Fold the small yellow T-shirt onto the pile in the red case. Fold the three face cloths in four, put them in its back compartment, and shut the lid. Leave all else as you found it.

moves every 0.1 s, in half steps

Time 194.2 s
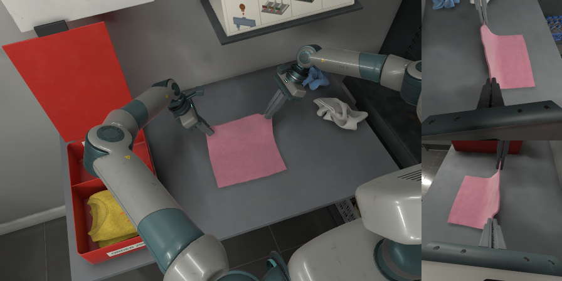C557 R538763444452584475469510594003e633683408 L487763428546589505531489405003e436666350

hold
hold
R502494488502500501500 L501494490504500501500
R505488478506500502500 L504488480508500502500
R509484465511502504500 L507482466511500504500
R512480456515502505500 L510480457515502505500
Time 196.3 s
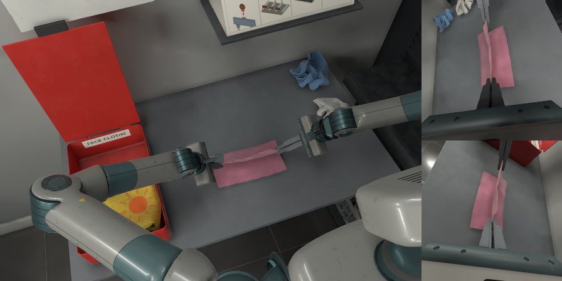C557 R546768410440579516473462589003e666687397 L495768397534583545526538411003e413670321

R507538466519502506500 L509538471521502507500
R507542471517500506500 L506542475517500506500
R506544475515500505500 L505544477515500505500
R507540479511500504500 L504538480512500502500
R505530485510500503500 L503530484510502501500
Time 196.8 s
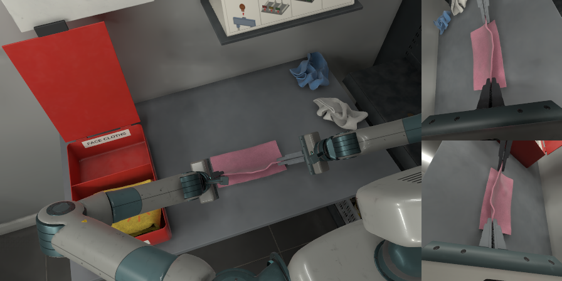C557 R547777404438574524475452584003e670700390 L496777392532578554524548416003e411686313

R503516490 L502516492
L501508496504500501500
R500500500502502501500
hold
hold
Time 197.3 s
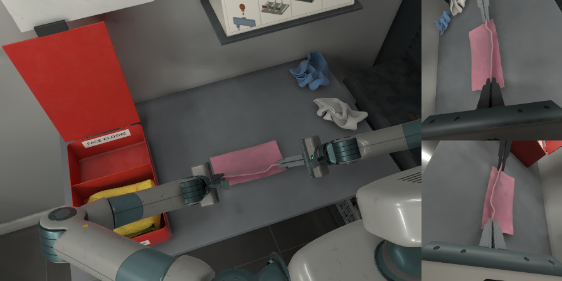C557 R547779404437574526476450583003e671704388 L496779391531577555524550417003e411689311

hold
R502500494 L502498494e500510494
R503500490 L502500492e499514489
Le501516490
L500500494
hold
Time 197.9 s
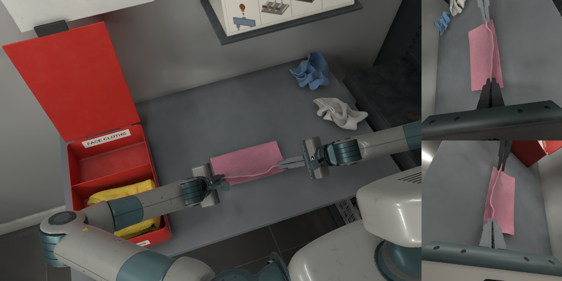C557 R548779403437574526476450583003e671704388 L496779391531577555524550417003e411691309

hold
hold
R501498498500500500513 L501498498500500500513
hold
hold
